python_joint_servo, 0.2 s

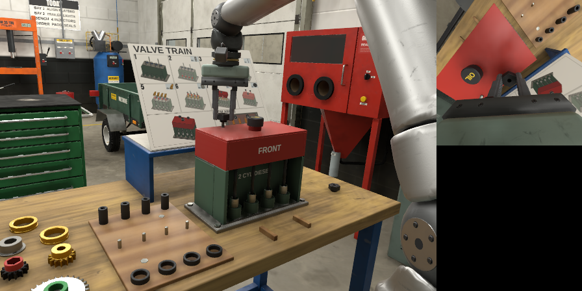R joints 26 30 25 79 -13 74 -143, 600 -92 231, 0 0 -100, 60 80 0, 29. Torso joints 460. Base. Camera -55 367 366, 80 -54 -26, -55 -83 4
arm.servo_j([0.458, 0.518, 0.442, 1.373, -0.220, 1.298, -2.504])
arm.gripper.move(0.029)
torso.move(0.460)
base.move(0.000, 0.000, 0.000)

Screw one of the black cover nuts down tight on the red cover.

arm.servo_j([0.458, 0.520, 0.441, 1.383, -0.222, 1.284, -2.502])
arm.gripper.move(0.000)
